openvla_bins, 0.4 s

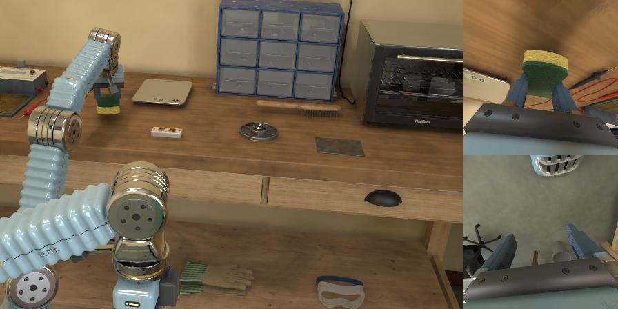R -119 252 741, -5 89 45, 8 -44 89, 94. L -369 -164 1629, -14 60 79, -98 6 -21, 44. Camera 1520, 5 -89 -45

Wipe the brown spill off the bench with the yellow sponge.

128 128 128 128 128 128 255 120 142 145 129 123 126 116
